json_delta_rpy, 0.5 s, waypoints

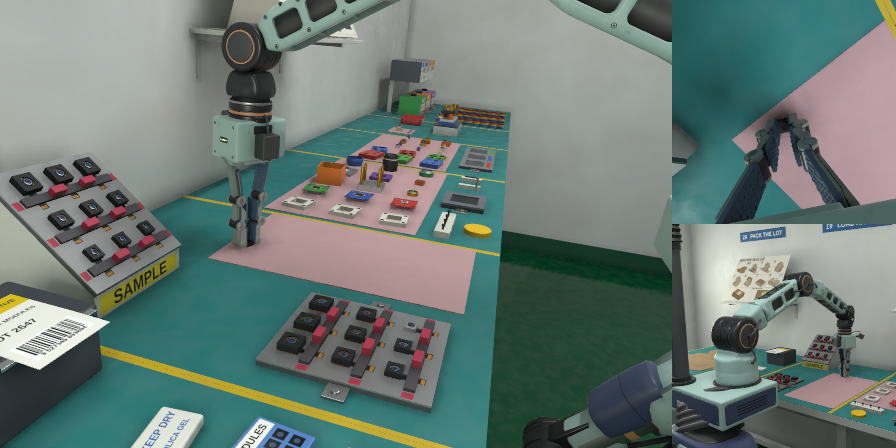R 693 15 22, 1 1 -100, -39 -92 -1, 14. Base. Camera 330 708 330, 28 -90 -34, -94 -32 8

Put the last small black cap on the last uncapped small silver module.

{"arm": {"position": {"x": -17.2, "y": 8.2, "z": 30.5}, "grip": 0.09}, "base": {"forward": -0.1, "left": 0.0, "turn_left": 0.0}}
